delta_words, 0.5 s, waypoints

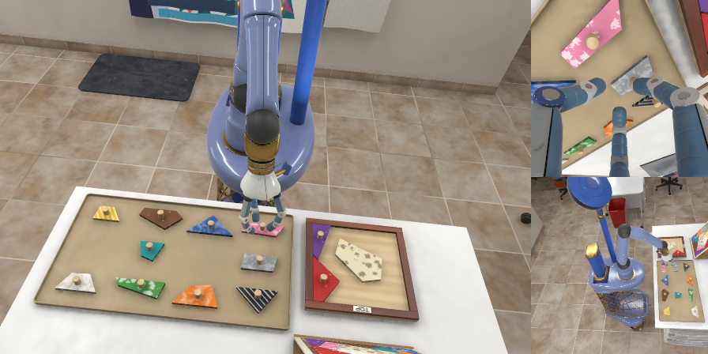R 43 788 611, 4 96 -27, 28 -27 -92, 36, tips 0 -26 146, 22 13 147, -22 13 147. Base. Camera 1788, 5 72 70, 100 -7 0

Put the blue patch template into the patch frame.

R left 111 down 28 away 38 tipaway 13 cw 5 tipleft 2 open 1t500500500i500500500m500500500 B500500500
